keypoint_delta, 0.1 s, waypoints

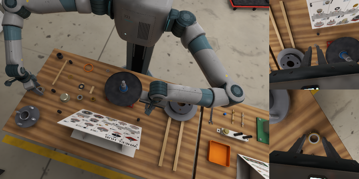R -602 1026 423, 0 100 -1, -48 0 88, 70. L 135 842 248, 0 100 0, -96 0 29, 20. Base. Camera 1044, 6 92 39, 100 -6 0

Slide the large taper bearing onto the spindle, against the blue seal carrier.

R500499499481501537519500466 L500500500501500500501500500 B500501500
